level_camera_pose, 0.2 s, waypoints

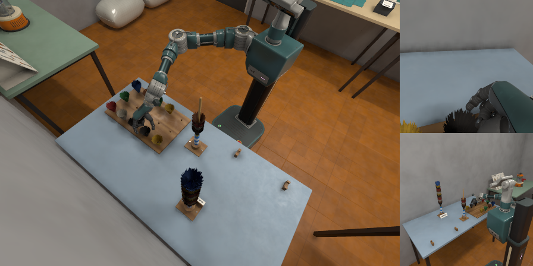R -230 845 491, 14 89 -43, -95 0 -32, 45, tips 15 6 125, 15 87 126, 6 44 74, -10 40 66, -22 39 59. Base. Camera 898, 6 87 49, 100 -6 0
R443711373514589457405500468045t500500500i500500500m500500500r500500500l500500500 B500500500

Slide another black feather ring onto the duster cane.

R443711373514589457405500468038t500505500i500493500m500500499
